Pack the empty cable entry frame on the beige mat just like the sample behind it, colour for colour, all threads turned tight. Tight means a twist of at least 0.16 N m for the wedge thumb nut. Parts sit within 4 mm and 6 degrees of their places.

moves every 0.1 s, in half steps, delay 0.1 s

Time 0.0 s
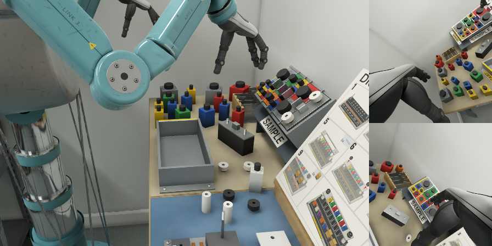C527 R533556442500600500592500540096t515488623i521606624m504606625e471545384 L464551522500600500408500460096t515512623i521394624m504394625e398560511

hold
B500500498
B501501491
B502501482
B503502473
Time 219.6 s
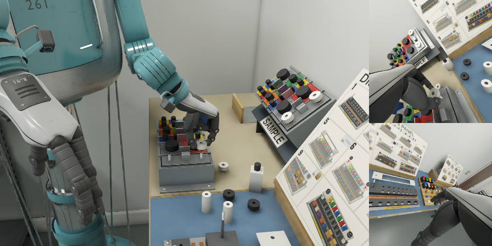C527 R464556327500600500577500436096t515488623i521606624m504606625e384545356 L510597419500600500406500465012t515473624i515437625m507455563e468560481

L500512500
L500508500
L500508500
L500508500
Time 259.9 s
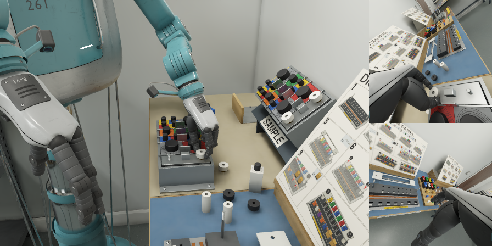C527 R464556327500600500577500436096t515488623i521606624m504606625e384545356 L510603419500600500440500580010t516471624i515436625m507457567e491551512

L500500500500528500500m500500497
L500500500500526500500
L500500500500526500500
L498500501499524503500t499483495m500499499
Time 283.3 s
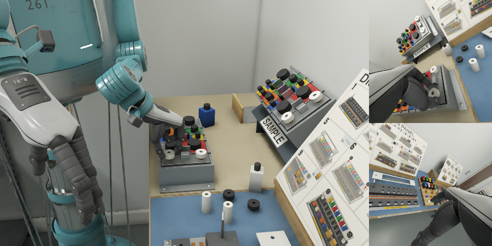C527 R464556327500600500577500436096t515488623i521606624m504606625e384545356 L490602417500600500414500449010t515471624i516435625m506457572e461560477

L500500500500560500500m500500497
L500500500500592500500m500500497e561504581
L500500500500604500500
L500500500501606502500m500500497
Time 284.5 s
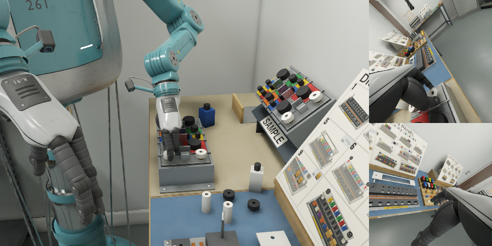C527 R464556327500600500577500436096t515488623i521606624m504606625e384545356 L490603417501600501491499600010t515471624i516436625m506455564e506538510

L501500502499592503500
L503500501501584502500
L502502499503582501500
L500500500500584500500
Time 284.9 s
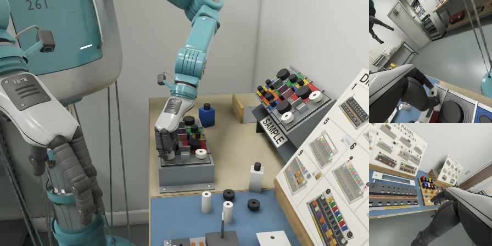C527 R464556327500600500577500436096t515488623i521606624m504606625e384545356 L490603417500600500547500588010t515471624i516436625m506455564e515528503

L500500500500588500500
L499500498501596502500
L499500498501604502500
L499500498501608502500
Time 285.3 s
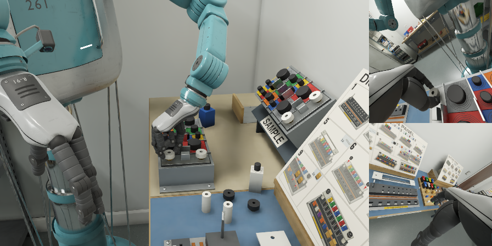C527 R464556327500600500577500436096t515488623i521606624m504606625e384545356 L490603417500600500594500535010t516471624i516436625m506455564e514527485

L499500498500592500500e476492411
L499500498500552500500
hold
L498500501
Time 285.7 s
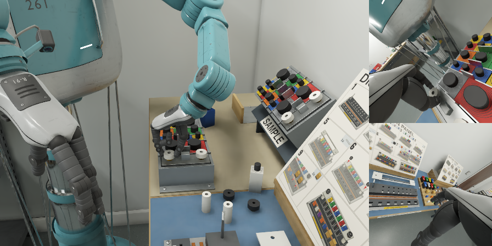C527 R464556327500600500577500436096t515488623i521606624m504606625e384545356 L490603417499600500599501484010t516471624i516436625m506455564e511526473

hold
L498498501502498499500t501490497i501511497m500500499
L498494501500492500500t500498500i500502500m500500499
L500490500500472500500t500501500i500499500m500500501
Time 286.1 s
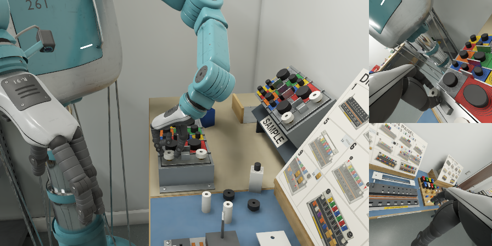C527 R464556327500600500577500436096t515488623i521606624m504606625e384545356 L490602417500600501599500485011t516471624i516436626m506455563e511526474

L500486500500434500500t500501500i500498500m500500501
L500486500500404500500t500501500i500498500e529496592
L501492502500390500500t500502500i500498500e524492600
L501498502500392500500i500498500e516492590
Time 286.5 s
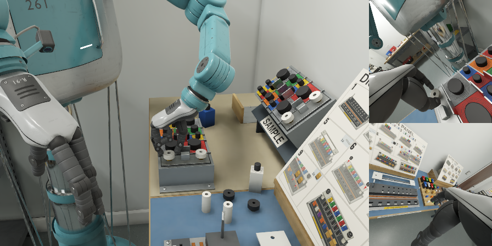C527 R464556327500600500577500436096t515488623i521606624m504606625e384545356 L490600417500600501597500526014t515473624i516433626m506455564e515526485

L499500503500400500500m500501505
L496500501498408501500m500501507e488520569
L497498499498412501500t500501500i499499500m500501507e471542565
L500500500500414500500m500500505
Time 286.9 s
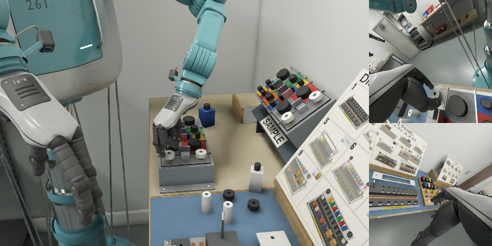C527 R464556327500600500577500436096t515488623i521606624m504606625e384545356 L490600417500600501548500588016t515475624i516431626m506457569e514529505

L500502500500414500500m500500502
L502502499500404500500m500500502
L502500499499394498500m500500502
L504498499499388498500
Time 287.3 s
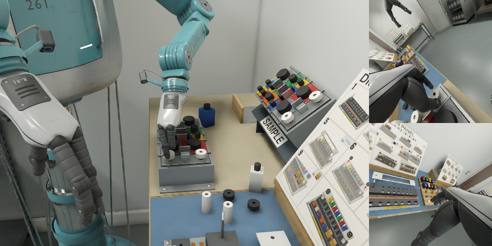C527 R464556327500600500577500436096t515488623i521606624m504606625e384545356 L489600417499600501494499600017t515476624i515430626m506457572e507538510

L502500499499386498500
L502502499501386497500e406570446
L500502500501386497500
L498500501502386499500e409546415
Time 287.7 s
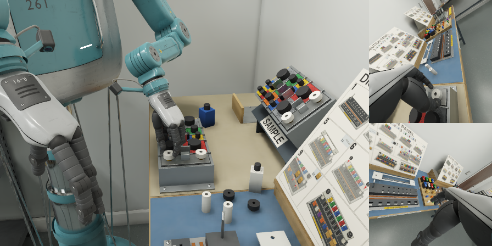C527 R464556327500600500577500436096t515488623i521606624m504606625e384545356 L490600417499600499424500565017t515476624i515430626m507457574e488554506

L496502501502388499500
L497502499504388499500
L497504499504394500500
L496512500503420501500
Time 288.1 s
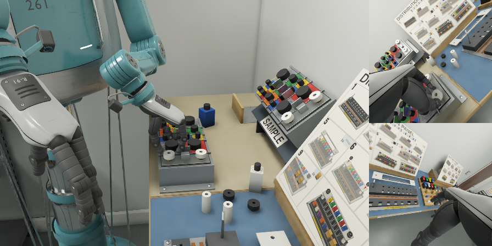C527 R464556327500600500577500436096t515488623i521606624m504606625e384545356 L490600417500600498401500489017t515476624i515430626m507457574e470561488

L496520500502450499500
L496514501502478499500
hold
L500500500500500500500
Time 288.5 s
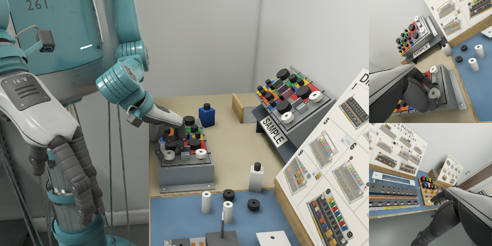C527 R464556327500600500577500436096t515488623i521606624m504606625e384545356 L490602417500600500414500449017t515476624i515430626m507457574e462560477

hold
Lt500496500i500505500
Lt500495500i500507500
Lt500495500i500507500
Lt500500499i501508500
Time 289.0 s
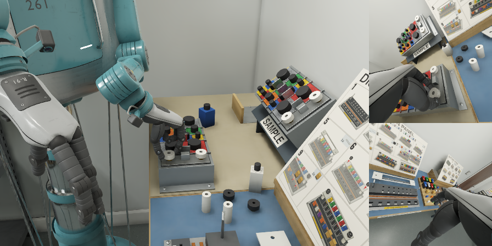C527 R464556327500600500577500436096t515488623i521606624m504606625e384545356 L490603417500600500414500449012t515473625i515434626m507457574e462560477

Lt500495499i501507498
Lt501489497i502512496m500500498
Lt502482495i503517493m500500497
Lt502481495
L499500498500510500500i502517494m500500497
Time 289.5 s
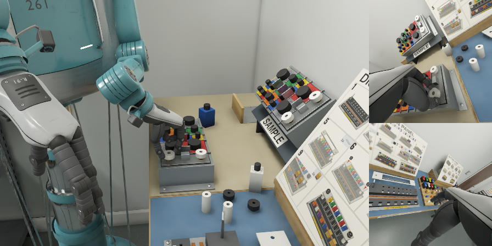C527 R464556327500600500577500436096t515488623i521606624m504606625e384545356 L490603418500600500414500449010t515472624i516437625m507457572e462560477

L499500498500546500500m500500497
L500500500500584500500t501483495i503518494m500500497e552504574
L500500500500602500500m500500497
L500500500500606500500
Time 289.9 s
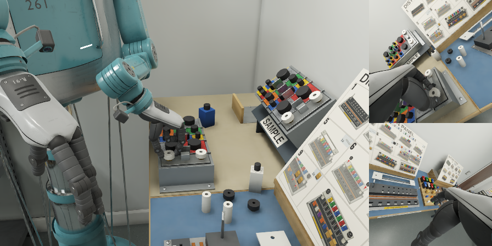C527 R464556327500600500577500436096t515488623i521606624m504606625e384545356 L490603417500600500401500488010t516471624i515436626m507457569e467561485

L500500500500606500500m500500497e582476586
L500500500499606503500
L500500500499606503500m500500497
L498500501501604502500e589440554
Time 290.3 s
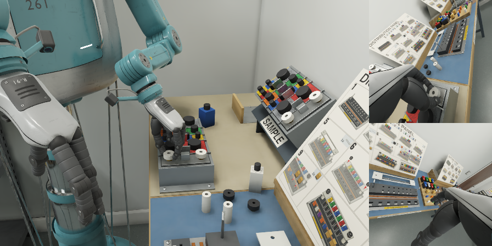C527 R464556327500600500577500436096t515488623i521606624m504606625e384545356 L490603417500600500427500568010t516471624i516436626m507457565e488554506

L498502501500604500500
L497502499499606503500m500499499
L498502501501604502500
L498502501501600502500
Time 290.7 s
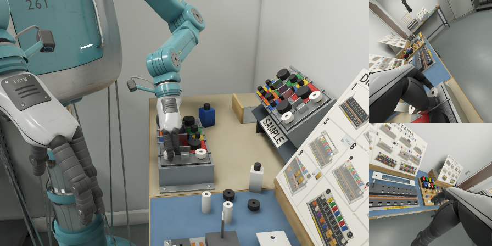C527 R464556327500600500577500436096t515488623i521606624m504606625e384545356 L490603417501600500494500600010t514471624i516436626m507456563e505539510

L498502501501592502500
L498502501501584502500
L501502502501582502500
L501500502501584502500
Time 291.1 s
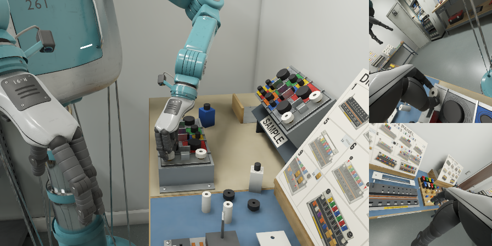C527 R464556327500600500577500436096t515488623i521606624m504606625e384545356 L490603417501600500554500584010t515471624i516436626m507456563e516526501

L500500500501586502500
L497500499501594502500
L498500501501602502500
L498500501500606500500
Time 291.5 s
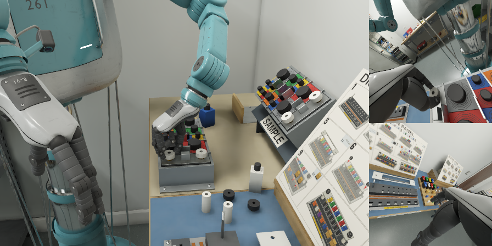C527 R464556327500600500577500436096t515488623i521606624m504606625e384545356 L490603417500600500591500541010t515471624i516436626m507456563e516526491

L498500501500602500500
L500500500500568500500
L500500500500528500500
hold
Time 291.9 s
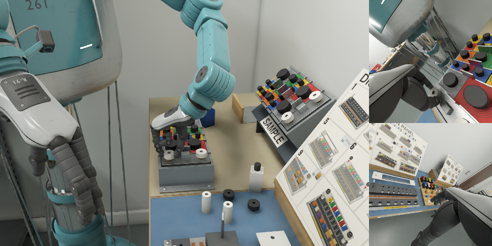C527 R464556327500600500577500436096t515488623i521606624m504606625e384545356 L490603417500600500599500483010t515471624i516436626m507456563e511527473

hold
L500496500502492499500t502487496i502515495
L500492500502480499500t501495499i501506499e513492517
L500488500500446500500t500501500i500499500e523492553
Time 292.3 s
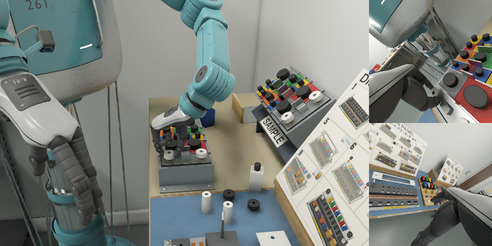C527 R464556327500600500577500436096t515488623i521606624m504606625e384545356 L490602417500600501599500490011t515472624i516436626m507456563e512526475

L500484500499410498500e530494589
L500486500500390500500t501501500i500498500e525494604
L501494502498388501500t500502500i500498500e518492596
L500500500498398501500t500503500i500496500
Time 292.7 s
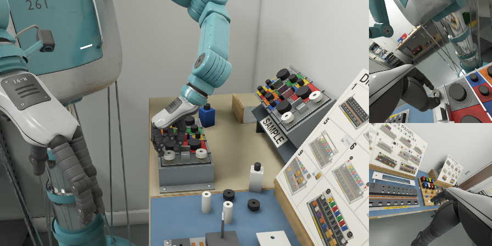C527 R464556327500600500577500436096t515488623i521606624m504606625e384545356 L490600417501600501582499557014t515473624i516433626m507456563e517524493

L498500501498408501500i500497500e497512570
L496500500498412501500m500501504e471546569
L496500500498410501500m500500506e447572568
L500500500500404500500i499500499m500500506
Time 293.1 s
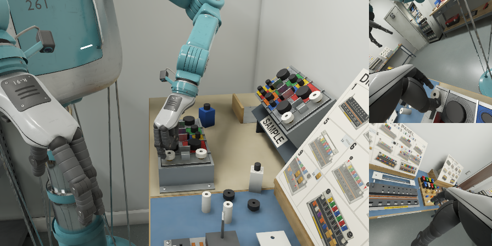C527 R464556327500600500577500436096t515488623i521606624m504606625e384545356 L489600417500600500531500595017t515475624i516431626m507456567e512532507

L503500501500396500500m499500506
L504498499499390498500m499500505
L504500499499386498500m500501503
L502500499499384498500m500500502
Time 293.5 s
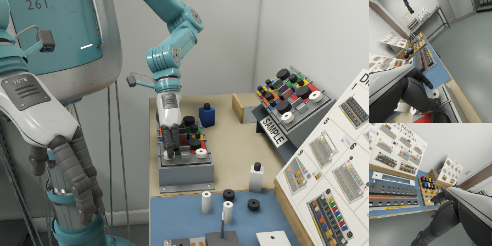C527 R464556327500600500577500436096t515488623i521606624m504606625e384545356 L490600417499600500456500590017t515475624i515430625m506457573e495548511

L500500500501386497500
L498502501502392499500
L499512503502416499500m500500501e428534440
L499522503502444499500e456518457
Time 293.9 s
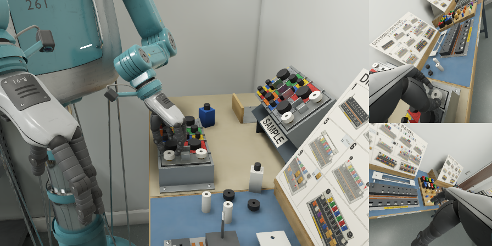C527 R464556327500600500577500436096t515488623i521606624m504606625e384545356 L490600417499600499409500542017t515475624i515430625m506457573e480558503

L498518501502472499500
hold
L498502501502500499500
hold
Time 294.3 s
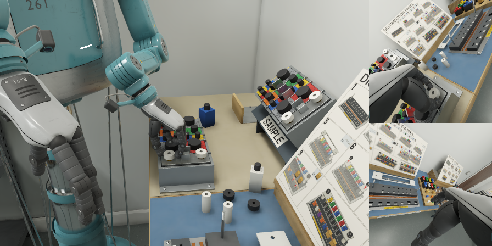C527 R464556327500600500577500436096t515488623i521606624m504606625e384545356 L490603417500600499403500525017t515475624i515430625m506457574e474561497

L500500500t500498500i500501500
Lt500495500i500504500
hold
Lt500496500i500504500
Lt500498500i500502500
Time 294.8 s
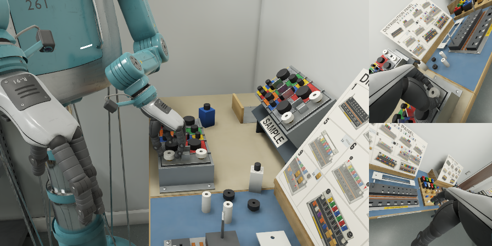C527 R464556327500600500577500436096t515488623i521606624m504606625e384545356 L490603417500600500403500525012t515472624i515433625m506457574e474561497

Lt500492498i501508498m500500498
Lt501486496i502514496m500500497
Lt501484495i502516495m500500497
L500500500500506500500t501483495i502516495m500500497
L500500500500542500500m500500497
L502500499500582500500m500500497
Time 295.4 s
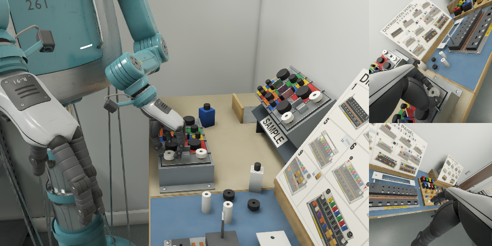C527 R464556327500600500577500436096t515488623i521606624m504606625e384545356 L490603417500600500404500527010t516470624i515434625m506457571e474560497

L502500499500604500500m500500497e592452565
L500500500500608500500
L500500500501608502500m500500497
L500500500499608503500
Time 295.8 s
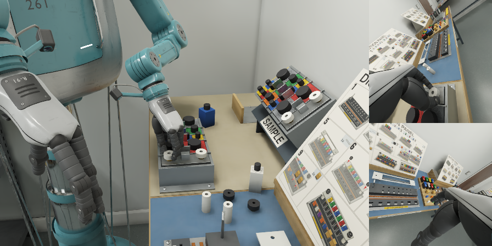C527 R464556327500600500577500436096t515488623i521606624m504606625e384545356 L490603417501600500441500581010t515470624i515434625m507457567e490552509

L498500501499606503500m500500497
L498500501501602502500
L500500500501596502500
L500500500501590502500m500499499
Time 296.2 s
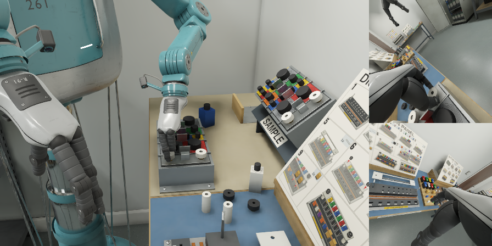C527 R464556327500600500577500436096t515488623i521606624m504606625e384545356 L490603417501600500513499599010t514470624i515434625m507457564e508537509

L502500499501586502500
L500500500501590502500
L500500500501594502500
L497500499501600502500
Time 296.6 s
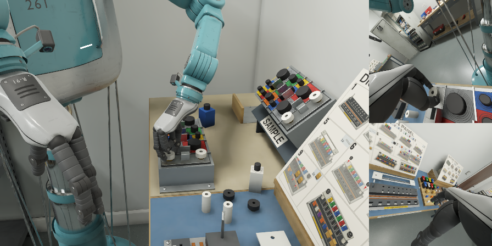C527 R464556327500600500577500436096t515488623i521606624m504606625e384545356 L490603417501600500576499565010t515470624i515434625m507456563e515528494

L497500499501606502500
L497500499501608502500
L497500499500608500500
L497500499500608500500e466486402
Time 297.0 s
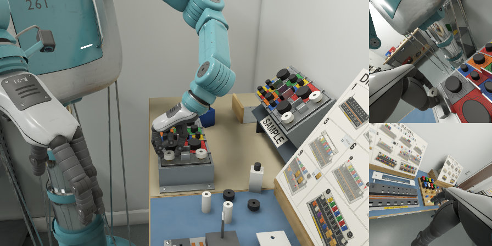C527 R464556327500600500577500436096t515488623i521606624m504606625e384545356 L490603417500600500600500505010t515470624i515434625m507456563e512528479

L498500501500598500500
L498500501502560499500
L498500501502524499500
hold
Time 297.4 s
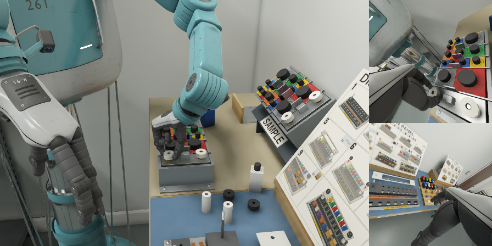C527 R464556327500600500577500436096t515488623i521606624m504606625e384545356 L490603417500600501583501444010t515470624i515434625m507456563e506526463

hold
L498496501499492498500t501489497i502511497
L498492501499480498500t500497499i500503499
L498486501500446500500t500501500i500499500
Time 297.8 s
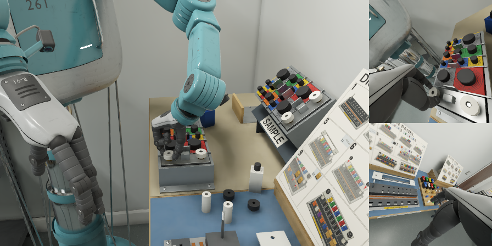C527 R464556327500600500577500436096t515488623i521606624m504606625e384545356 L490603417501600500584500446011t515471624i515434625m507456563e507526465

L499482498500410500500i500498500e538500577
L500488500500390500500t501501500i500498500e541502600
L501496502498388501500t500503500i500498500m500500501e531504608
L501500502498388501500t500504500m500501506
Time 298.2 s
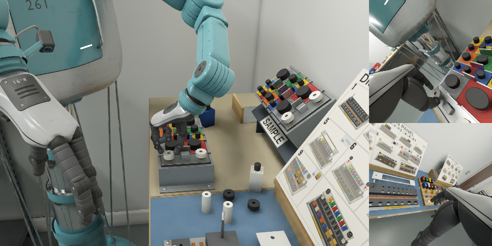C527 R464556327500600500577500436096t515488623i521606624m504606625e384545356 L490600417501600501600499497012t515472624i515433625m507456563e513526477

L503500501500388500500m500502507
L500502500500394500500m500501507
L498502501498402501500m500500502e493514576
L496500500498406501500i500499500m500500502e469546574
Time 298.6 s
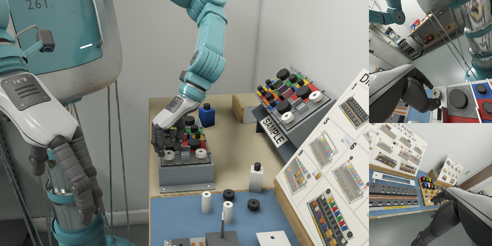C527 R464556327500600500577500436096t515488623i521606624m504606625e384545356 L490600417501600501566499575016t515476624i515431625m507458570e515528501

L498500501498406501500m500500502e450562566
L500500500500404500500m500499503
L502500499499396498500m500500502
L501500497499388498500m500499502
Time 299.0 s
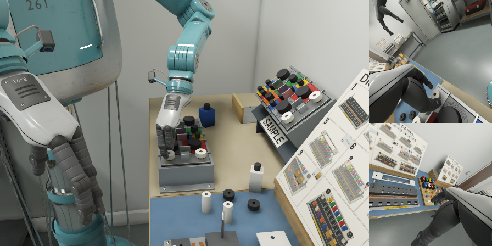C527 R464556327500600500577500436096t515488623i521606624m504606625e384545356 L489600418499600501513499599017t515476624i515430625m507457572e507537510

L502500499499386498500
L503500501499386498500
L503502501501386497500
L500502500502386499500e398554426
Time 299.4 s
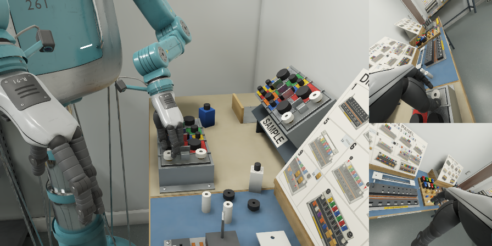C527 R464556327500600500577500436096t515488623i521606624m504606625e384545356 L490600417499600499430500571017t515476624i515430625m507457574e483557506

L498502501502386499500
L496502501502386499500e413522401
L496500500503386501500
L496504500504396500500e447494401
